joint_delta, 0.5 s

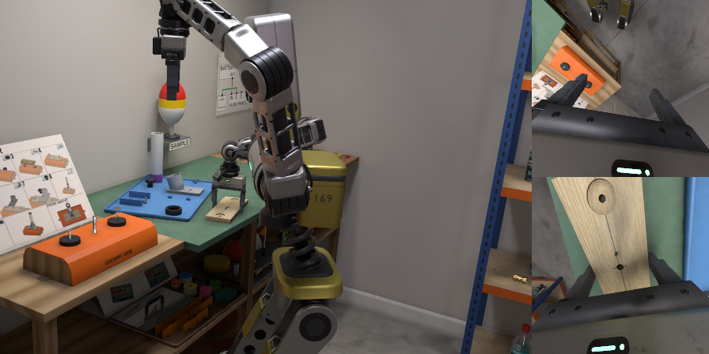R joints 86 131 -107 124 -99 73 -77, 139 -504 17, -1 0 -100, 95 -32 -1, 89. L joints 167 22 -123 74 155 -115 45, 308 147 514, 0 0 -100, 0 100 0, 110. Torso joints 407. Base. Camera 241 1430 696, -11 -95 -28, -99 10 7

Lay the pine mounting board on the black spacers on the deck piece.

R512441592537546588594490 L500501500502500501500500 B500500500
